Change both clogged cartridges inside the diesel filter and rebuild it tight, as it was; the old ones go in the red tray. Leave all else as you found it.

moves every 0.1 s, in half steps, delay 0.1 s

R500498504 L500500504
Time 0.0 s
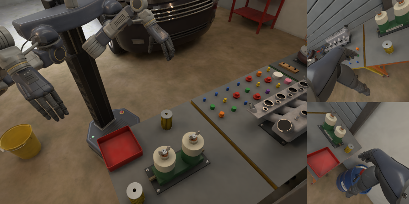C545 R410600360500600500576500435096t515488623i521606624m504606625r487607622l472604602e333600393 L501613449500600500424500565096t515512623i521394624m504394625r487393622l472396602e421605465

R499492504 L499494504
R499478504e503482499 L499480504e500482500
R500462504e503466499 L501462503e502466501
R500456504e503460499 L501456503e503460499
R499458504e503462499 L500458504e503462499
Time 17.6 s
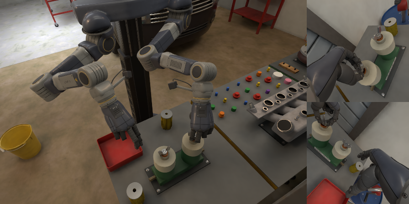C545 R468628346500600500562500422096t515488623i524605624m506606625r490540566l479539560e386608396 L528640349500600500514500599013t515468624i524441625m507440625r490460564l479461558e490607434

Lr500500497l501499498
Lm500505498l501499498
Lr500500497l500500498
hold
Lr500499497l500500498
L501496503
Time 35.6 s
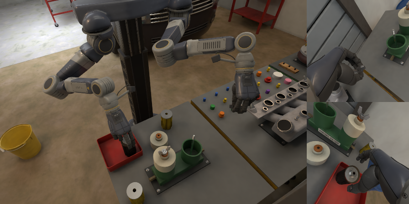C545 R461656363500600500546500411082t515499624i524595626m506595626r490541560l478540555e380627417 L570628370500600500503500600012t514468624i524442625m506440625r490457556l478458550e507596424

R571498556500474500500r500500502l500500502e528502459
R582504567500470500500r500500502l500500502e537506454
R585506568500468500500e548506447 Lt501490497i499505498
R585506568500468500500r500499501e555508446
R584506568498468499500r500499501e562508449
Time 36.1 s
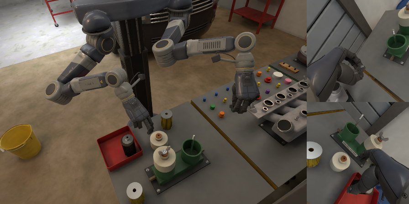C545 R480655378500600500566500425084t515497624i524596625m506597626r490541565l478539559e388627405 L570628370500600500503500600012t514468624i524442625m506440625r490457556l478458550e507596424

R584504568498468499500e568506449
R582504567501468498500e573506453
R575506562501470498500e572506461
R552514543500480500500
R528522523500490500500
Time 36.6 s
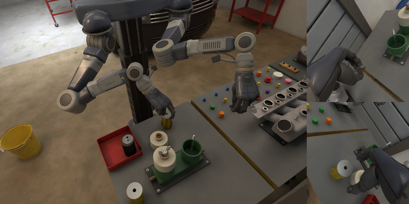C545 R502656395500600500586500448084t515497624i524596625m506597626r490540566l479539559e407628391 L570628370500600500503500600012t514468624i523442625m506440625r490457556l478458550e506596424

R511516511
R502504505
hold
hold
hold
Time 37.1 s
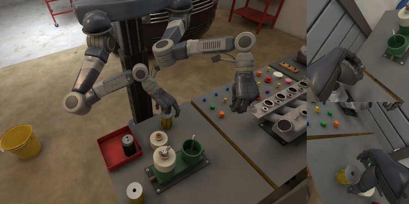C545 R506660398500600500588500452084t515497624i524596625m506597626r490540566l479539559e410630390 L570628370500600500503500600012t514468624i523442625m506440625r490457556l478458550e506596424

hold
hold
R499500502
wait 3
R501516503t500509500i500492500m500492500
R501532503t500512500i500488500m500488500
R500536504t500512500i500488500m500488500
R500534504t500511500i500488500m500488500
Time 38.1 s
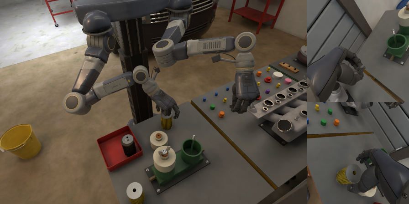C545 R506663398500600500588500452070t515504624i524589625m506590626r490540566l479539559e409632392 L570628370500600500503500600012t514468624i523442625m506440625r490457556l478458550e507596424

R500520504t499511500i500488500m500488500
Rt500510500i500488500m500488500 Lt502490497i499504499
R499500502t500502500i499500500m500500499
Rt501510499i499498499m500498498r500501498l500500498
Rt502518498i499496499m500496498r500500497
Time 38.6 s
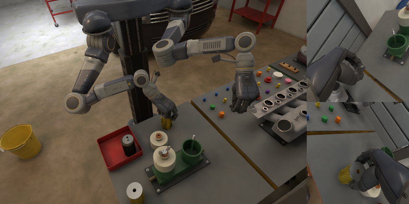C545 R506668398500600500588500452052t515511625i524578626m506578626r490540566l479539559e408634394 L570628370500600500503500600012t515468624i523442625m506440625r490457556l478458550e507596424

Ri499493499m500493498r500500497l501500497
Rt501518498i499489499m500490498r500500497
R501496503r500500497l501501498
R501482503r500500497l501501498
R501462503t501518497r500500497l500500498
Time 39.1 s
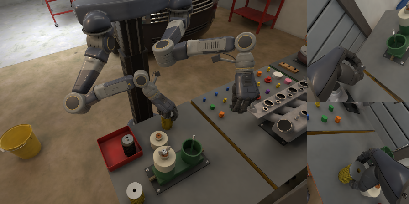C545 R506668398500600500588500452050t516513625i524579625m506579625r490540562l479540556e408634394 L570628370500600500503500600012t515468624i523442625m506440625r490457556l478458550e507596424

R503434499l500500498e518468468
R505414491500502500500r500501497l500500498e529456457
R513406477500504500500e536450456
R519406462500508500500l500501498e541446458
R526414448500512500500e543446460
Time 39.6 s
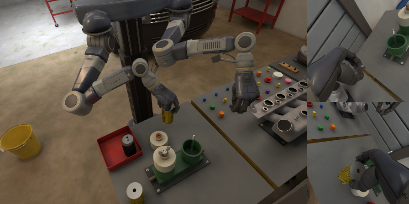C545 R507650395500600500587500451050t516513624i524579626m506578625r491541558l479540553e414625386 L570628370500600500503500600012t515468624i523442625m506440625r490457556l478458550e506596424

R532426437500514500500r499501499e542448467
R536434428500516500500e540450472
R536440422498516499500e538454478
R537444420498516499500r500502499e541454481
R538442420500518500500e545454483
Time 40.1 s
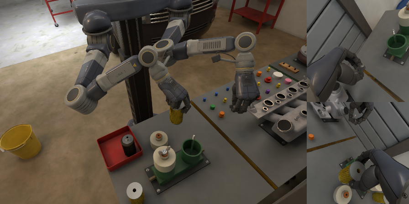C545 R516630377500600500580500439050t515513624i524579626m506578625r490542556l478541551e425611377 L570628370500600500503500600012t515468624i523442625m506440625r490457556l478458550e506596424

R538442420500518500500e548452486
R536446422498516499500e542456490
R533456429498514499500e541462494
R528470442498514499500e537470497 Lt500490497
R518496464e522490500
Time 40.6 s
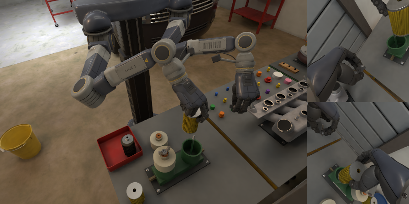C545 R526616355500600501569501428050t516513624i524579626m506578625r490543556l478541551e437598374 L570628370500600500503500600012t515468624i523442625m506440625r490457556l478458550e506596424

R506518483498504499500e508508501
R502520494e497512501
R500506500
hold
hold
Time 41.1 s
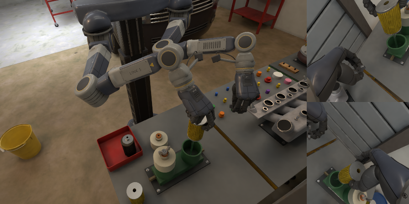C545 R529617349500600500566500425050t516513624i524579626m506578625r490543556l478541551e439598374 L570628370500600500503500600012t514468624i523442625m506440625r490457556l478458550e506596424

hold
hold
R497506503
R497514503
R497520503
R499526504
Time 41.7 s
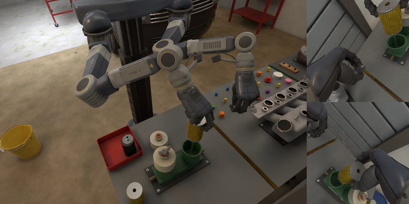C545 R528619349500600500566500425050t516513624i524579626m506578625r490543556l478541551e438599374 L570628370500600500503500600012t514468624i523442625m506440625r490457556l478458550e506596424

R500544504
R500564504
R500576504
R499580502e488542510
R499584502e487540512
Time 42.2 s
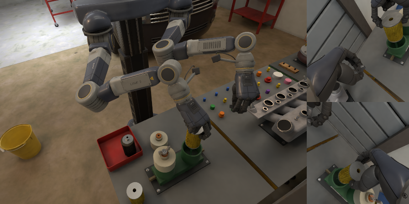C545 R528633349500600500566500425050t516513624i524579626m506578625r490543556l478541551e436608375 L570628370500600500503500600012t514468624i523442625m506440625r490457556l478458550e506596424

R499582502e491542514
R500574504e492540514
R499564504e495532513
R499544502
R499524502
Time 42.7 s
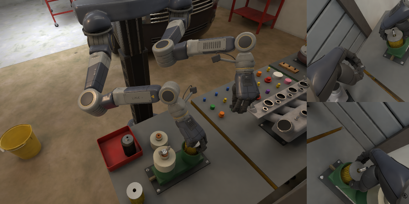C545 R528655349500600500566500425050t516513624i524579626m506578625r490543556l478541551e433618379 L570628370500600500503500600012t514468624i523442625m506440625r490457556l478458550e506596424

R501508503
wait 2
R499502502t500509499i500495499m500496499
Rt500499500i500499500m500499500
R499502504t500499500i500502500m500502500
R500500504t500498500i500503500m500503500
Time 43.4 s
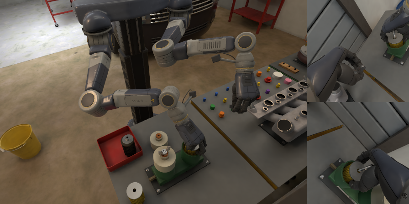C545 R528658349500600500566500425052t515512624i524579625m506579625r490543556l478541551e433620380 L570628370500600500503500600012t514468624i523442625m506440625r490457556l478458550e506596424

R500484504t500497500i500504500m500504500
R499460502t500494500i500507500m500507500r500499502l500499502
R499432502t500496500r500496504l501497503
R499412502r500499505l500498505e509454482
R497410503r500499503e509450482
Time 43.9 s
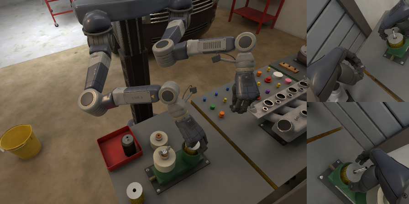C545 R528650349500600500566500425065t515506624i524586625m506586625r490542558l478540553e434617378 L570628370500600500503500600012t514468624i523442625m506440625r490457556l478458550e506596424

R489422507500502500500r500501504l501499503e505458487
R459450512500504500500l501500502
R428478516500508500500r500501503l501500502
R407494521500510500500r500500502
R397496523500512500500l500500501e418516520
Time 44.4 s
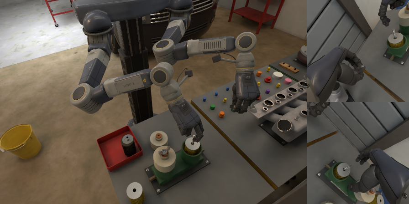C545 R519634351500600500564500423066t515506624i524587625m506587625r490542563l479539558e428610376 L570628370500600500503500600012t514468624i523442625m506440625r490457556l478458550e506596424

R395496524499512502500r500499501l500500501
R397498525501510503500r500499501
R397498523502510501500
R395498523502512501500r500499501e418518548
R395500523501512503500r500500501e420514553
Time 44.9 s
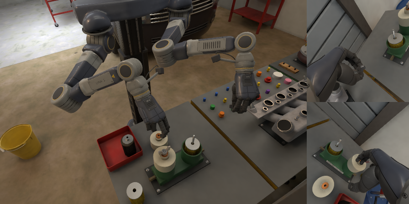C545 R491633357501600500555499417066t515506624i524587625m506587625r490540565l479539559e405616385 L570628370500600500503500600012t514468624i523442625m506440625r490457556l478458550e506596424

R399506524501510503500e425522564
R406526522500510500500e434538580
R419550521500508500500e445550590
R445572516501506503500e466556585
R469582508e485552573
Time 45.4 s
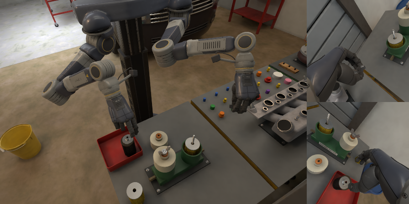C545 R464639362501600500547499412066t515506624i524587625m506587625r490540566l479539559e385625406 L570628370500600500503500600012t514468624i523442625m506440625r490457556l478458550e507596424

R490570505e495540554
R499548504e501526532
R501522503e500512513
hold
hold
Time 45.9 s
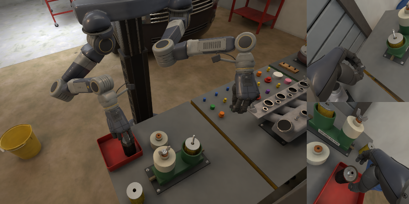C545 R460655363499600500545501411066t515506624i524587625m506587625r490540566l479539559e384634419 L570628370500600500503500600012t514468624i523442625m506440625r490457556l478458550e507596424

R501498503
R501500503t500505500i500496500m500496500
R502508505i500495500m500495500
R504516506t500505500i500495500m500495500
R504518506t500505500i500495500m500495500
R502518505i500495500m500495500
